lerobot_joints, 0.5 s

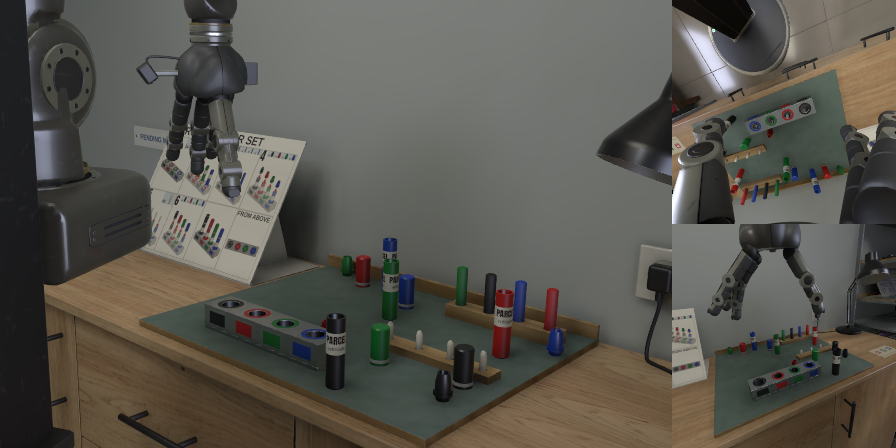R joints 8 0 0 136 -13 51 -63, 398 -47 281, 0 0 -100, 75 66 0, 152, tips 0 -93 176, 30 121 160, 0 90 178, -30 121 160. Torso joints 861. Base. Camera -653 -564 480, 93 29 -23, 31 -95 2
{"j1.pos": 7.7, "j2.pos": 0.2, "j3.pos": -0.3, "j4.pos": 135.9, "j5.pos": -13.4, "j6.pos": 51.2, "j7.pos": -62.9, "grip.pos": 100, "thumb_x.pos": 0.0, "thumb_y.pos": -92.8, "thumb_z.pos": 175.8, "index_x.pos": 30.3, "index_y.pos": 121.1, "index_z.pos": 160.1, "middle_x.pos": 0.0, "middle_y.pos": 90.2, "middle_z.pos": 178.2, "ring_x.pos": -30.3, "ring_y.pos": 121.1, "ring_z.pos": 160.1, "t1.pos": 861.0, "forward.pos": 0.0, "left.pos": 0.0, "turn_left.pos": 0.0}

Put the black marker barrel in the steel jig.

{"j1.pos": 9.7, "j2.pos": 1.2, "j3.pos": -2.1, "j4.pos": 137.1, "j5.pos": -12.2, "j6.pos": 48.6, "j7.pos": -68.3, "grip.pos": 90, "thumb_x.pos": 0.0, "thumb_y.pos": -80.6, "thumb_z.pos": 176.1, "index_x.pos": 30.3, "index_y.pos": 124.1, "index_z.pos": 157.1, "middle_x.pos": 0.0, "middle_y.pos": 78.1, "middle_z.pos": 178.3, "ring_x.pos": -30.3, "ring_y.pos": 124.1, "ring_z.pos": 157.1, "t1.pos": 861.0, "forward.pos": 0.2, "left.pos": 0.0, "turn_left.pos": 0.0}
